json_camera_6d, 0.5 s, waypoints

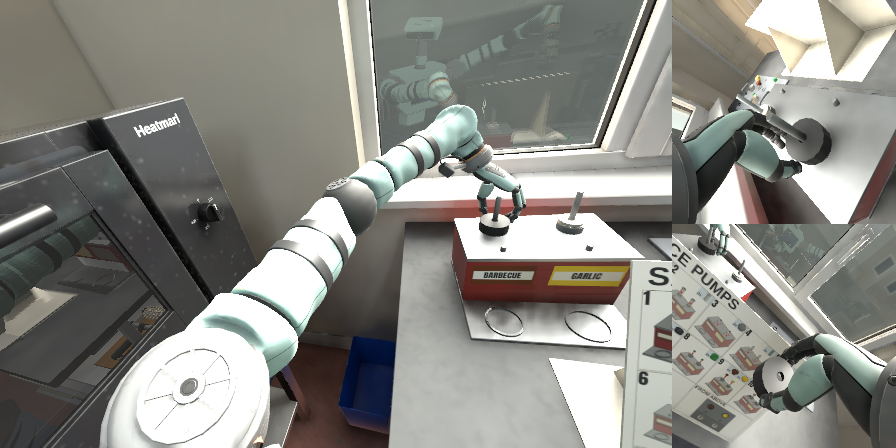R 590 68 82, 16 82 55, 33 -57 76, 47, tips 13 9 105, 19 69 105, 6 69 105. L 342 -20 558, 16 83 54, -86 -15 48, 32, tips 11 -21 105, 19 -68 106, 5 -63 106. Base. Head 54 26. Camera 497, -17 -82 -54
{"right": {"position": [0.590, 0.068, 0.082], "rotation": [-0.932, -0.058, 0.358, 0.326, -0.567, 0.756], "gripper": 0.047, "thumb": [0.013, 0.009, 0.105], "index": [0.019, 0.069, 0.105], "middle": [0.006, 0.069, 0.105]}, "left": {"position": [0.342, -0.020, 0.558], "rotation": [-0.480, 0.544, -0.688, -0.863, -0.151, 0.482], "gripper": 0.032, "thumb": [0.011, -0.021, 0.105], "index": [0.019, -0.068, 0.106], "middle": [0.005, -0.063, 0.106]}, "base": [0.000, 0.000, 0.000], "head": [0.938, 0.455]}

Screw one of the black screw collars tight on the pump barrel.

{"right": {"position": [0.589, 0.067, 0.083], "rotation": [-0.932, -0.058, 0.359, 0.326, -0.567, 0.756], "gripper": 0.032, "thumb": [0.014, 0.029, 0.102], "index": [0.018, 0.059, 0.104], "middle": [0.006, 0.059, 0.104]}, "left": {"position": [0.339, -0.018, 0.559], "rotation": [0.427, 0.425, -0.798, -0.889, 0.357, -0.286], "gripper": 0.052, "thumb": [0.013, -0.003, 0.105], "index": [0.020, -0.069, 0.106], "middle": [0.005, -0.065, 0.106]}, "base": [0.000, 0.000, 0.000], "head": [0.938, 0.454]}
